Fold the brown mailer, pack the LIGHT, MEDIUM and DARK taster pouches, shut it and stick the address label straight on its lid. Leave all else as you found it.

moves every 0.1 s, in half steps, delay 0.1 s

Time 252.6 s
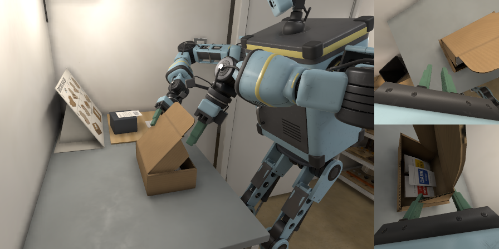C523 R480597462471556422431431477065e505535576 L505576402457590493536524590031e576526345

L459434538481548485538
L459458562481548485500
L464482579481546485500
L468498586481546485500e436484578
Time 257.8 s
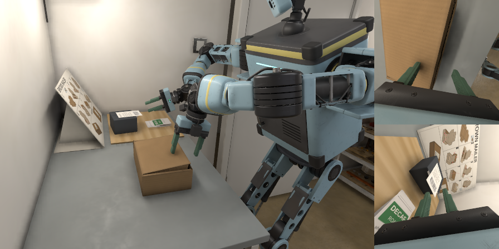C523 R456599536407534484466406494030e535538603 L502608438479598494593522529078e549534375

L500524500
L500518500
L500510500
L500506500
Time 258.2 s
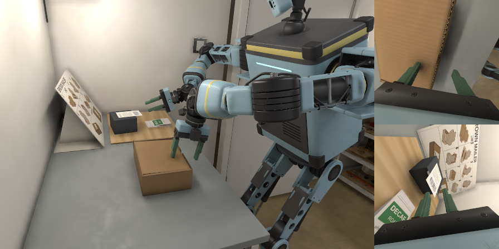C523 R456599536407534484466406494030e535538603 L503611438479598493593522529078e548537376

L500490500
L497470500502500496500
L489442499507500493500
L479428498512500492460
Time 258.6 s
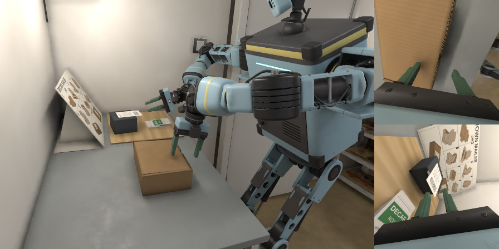C523 R456599536407534484466406494030e535538603 L502607438481598495594520529078e548535376

L453442496516502491460
L427464497515502489460e491496519
L412480496515502489460e483506537
L411484497516502491460e479512546
